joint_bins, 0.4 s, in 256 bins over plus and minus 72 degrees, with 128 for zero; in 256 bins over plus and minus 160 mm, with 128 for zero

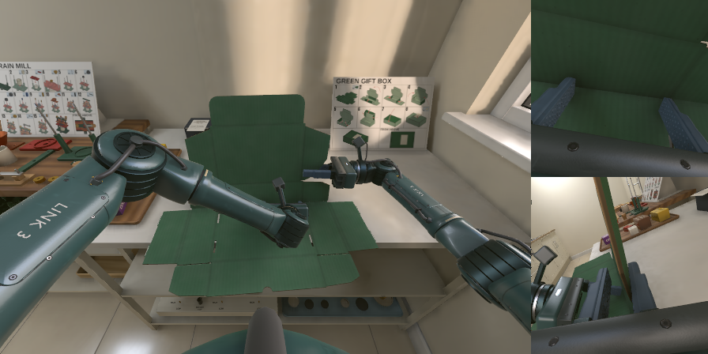R joints 51 31 -45 56 -40 73 -82, 585 -120 120, 9 100 -3, 98 -9 -17, 22. L joints 90 -2 -124 89 -150 73 120, 546 -51 18, 83 0 -56, 0 -100 0, 100. Torso joints 338. Base. Head 0 39. Camera 114 0 477, 78 0 -63, 0 -100 0

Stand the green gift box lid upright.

126 127 132 127 127 139 102 0 128 128 128 128 128 128 128 232 128 128 128 128 128 128
